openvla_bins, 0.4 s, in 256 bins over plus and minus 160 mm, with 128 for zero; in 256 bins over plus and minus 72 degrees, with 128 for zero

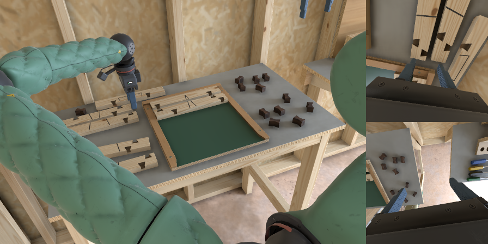R 486 -406 1078, 6 79 60, 90 -31 32, 110. L -187 -76 1076, 6 79 60, -35 -55 76, 54. Camera 641, -6 -79 -61

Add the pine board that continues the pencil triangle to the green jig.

127 128 128 128 128 128 255 52 136 131 128 128 128 126
